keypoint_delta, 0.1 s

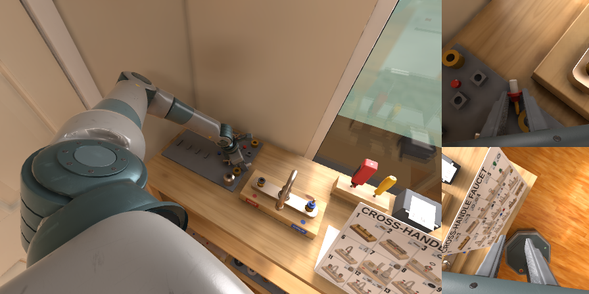R 487 408 -5, 0 100 0, -21 0 -98, 40. L 109 788 580, 39 91 11, 25 0 -97, 28. Base. Head 47 48. Camera 815, 0 75 67, 100 0 0

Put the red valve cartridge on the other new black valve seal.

R500500500 L500478500498500509503500491 B500500500
